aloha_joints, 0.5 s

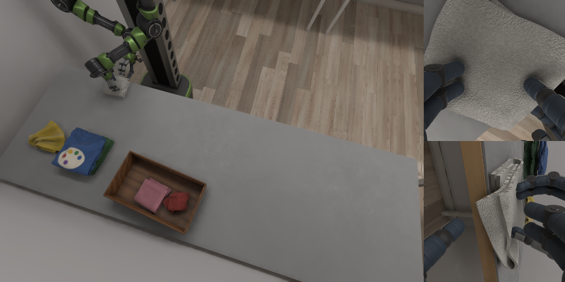R joints -94 -20 86 -34 -72 106, 259 -18 794, 95 0 -31, 31 0 95, 60, tips 0 -39 145, 12 38 146, -12 38 146. L joints -34 3 83 37 -101 71, 347 -40 811, -1 1 -100, -83 -56 0, 60, tips 0 39 145, 12 -38 147, -12 -38 147. Torso joints 727. Base. Camera 894 734 1835, -33 -9 -94, -28 96 1
[-0.598, 0.049, 1.450, 0.652, -1.760, 1.234, 0.48, 0.000, 0.039, 0.145, 0.012, -0.038, 0.147, -0.012, -0.038, 0.147, -1.635, -0.349, 1.496, -0.596, -1.252, 1.855, 0.47, 0.000, -0.039, 0.145, 0.012, 0.038, 0.146, -0.012, 0.038, 0.146, 0.727, 0.000, 0.000, 0.000]

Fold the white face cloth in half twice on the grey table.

[-0.597, 0.050, 1.448, 0.651, -1.758, 1.234, 0.48, 0.000, 0.040, 0.146, 0.012, -0.038, 0.146, -0.012, -0.039, 0.147, -1.536, -0.348, 1.494, -0.609, -1.200, 1.776, 0.48, 0.000, -0.039, 0.145, 0.012, 0.039, 0.147, -0.012, 0.038, 0.146, 0.727, 0.000, 0.000, 0.000]
